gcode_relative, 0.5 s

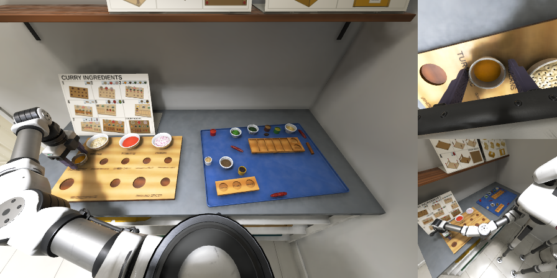R 621 564 41, 0 -1 -100, 100 2 0, 69. Base. Head 0 48. Camera 249 0 582, 67 0 -74, 0 -100 0

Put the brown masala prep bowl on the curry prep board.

G91 G1 X0.0 Y-18.7 Z33.0 A0.0 B-0.4 C-1.5 S74.4
